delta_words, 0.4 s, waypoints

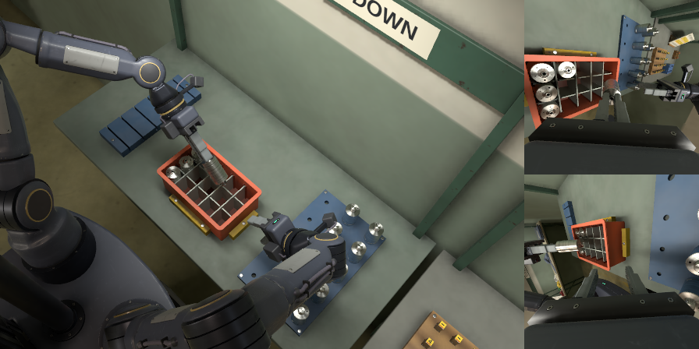R 22 985 411, -53 68 51, 49 73 -47, 50. L -107 953 584, 51 70 -49, 51 -71 -49, 9. Base. Camera 1138, 2 87 49, 100 -3 0

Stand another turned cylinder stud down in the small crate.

R right 20 down 20 near 40 tipnear 13 tipright 13 L left 10 down 4 away 6 tipaway 12 tipleft 12 close 8 B500500500
